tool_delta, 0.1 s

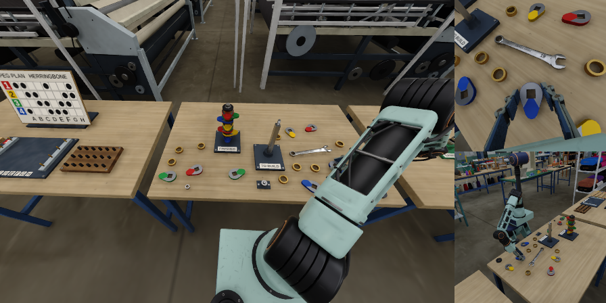R 529 613 410, -39 86 32, 63 0 78, 55. Base. Camera 1487, 0 78 62, 100 0 0

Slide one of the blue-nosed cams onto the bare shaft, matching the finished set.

R503499498500500500496 B500500500
